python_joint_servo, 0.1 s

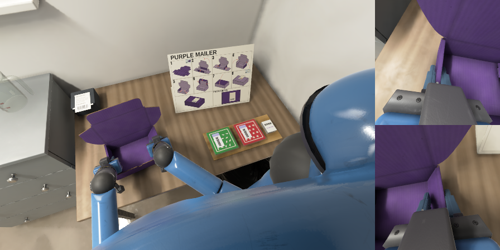R joints -34 -9 106 -25 -62 38, 480 -49 826, 67 0 -74, 0 -100 0, 38. L joints -11 -16 110 -9 -53 13, 479 169 816, 67 0 -74, 0 -100 0, 13. Torso joints 690. Base. Camera 89 -29 1599, 46 -21 -86, -42 -91 0
right.servo_j([-0.588, -0.153, 1.844, -0.434, -1.082, 0.668])
right.gripper.move(0.038)
left.servo_j([-0.184, -0.283, 1.926, -0.157, -0.922, 0.230])
left.gripper.move(0.013)
torso.move(0.690)
base.move(0.000, 0.000, 0.000)

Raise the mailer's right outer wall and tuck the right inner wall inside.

right.servo_j([-0.590, -0.147, 1.822, -0.436, -1.073, 0.673])
right.gripper.move(0.046)
left.servo_j([-0.185, -0.282, 1.924, -0.149, -0.920, 0.227])
left.gripper.move(0.010)
